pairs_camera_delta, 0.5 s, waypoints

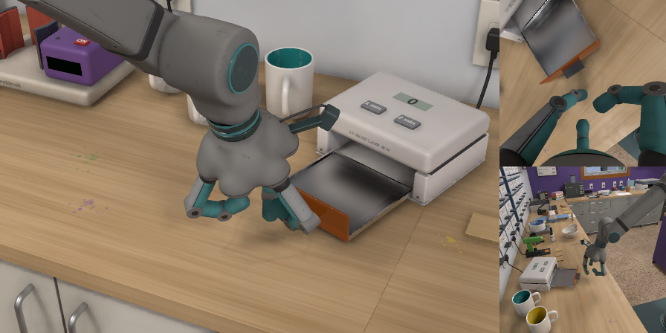R 25 58 1075, 22 59 77, -29 80 -53, 19, tips 0 0 179, 25 14 132, -25 15 133. Camera 712, -2 -82 -57

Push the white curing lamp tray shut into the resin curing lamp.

position x=+32 y=+6 z=+40 rotation rx=-0.2 ry=-0.3 rz=+0.4 grip=+1 thumb thumb_x=+0 thumb_y=+0 thumb_z=+0 index index_x=+0 index_y=+0 index_z=+0 middle middle_x=+1 middle_y=+0 middle_z=+0
